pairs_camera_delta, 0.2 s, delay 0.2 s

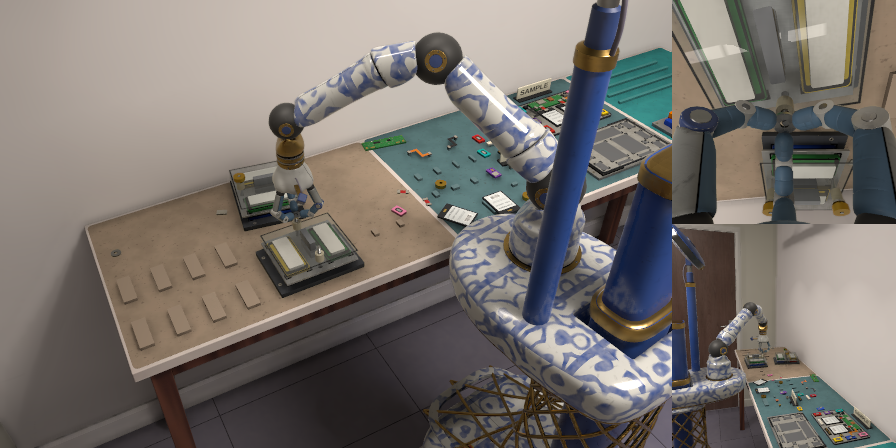R -91 -20 1512, 4 76 65, -97 -13 21, 17, tips 0 -16 132, 15 9 132, -14 8 132. Base. Camera 1046, -4 -76 -64

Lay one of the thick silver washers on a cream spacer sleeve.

position x=+0 y=+14 z=+12 rotation rx=+0.0 ry=-0.1 rz=+0.1 grip=-15 thumb thumb_x=+0 thumb_y=+3 thumb_z=-1 index index_x=-3 index_y=-2 index_z=-2 middle middle_x=+4 middle_y=-2 middle_z=-2
